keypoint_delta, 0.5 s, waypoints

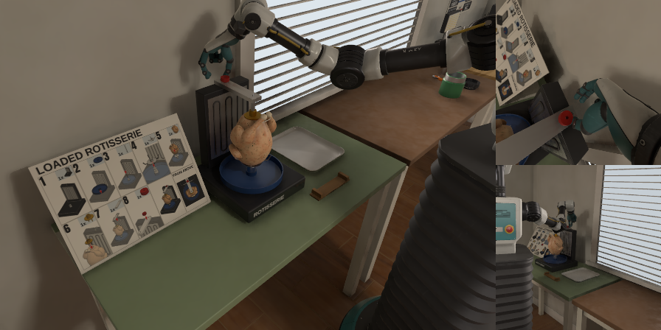R -87 434 1052, 0 100 0, -98 0 18, 37, tips 10 25 123, 24 77 125, 6 77 125, -10 41 66, -21 39 60. Base. Camera 1609, 1 60 80, 100 -1 0

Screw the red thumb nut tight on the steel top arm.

R527500481510500501489500498t505491501i500500500m500500500r500500499l501500499 B500500500
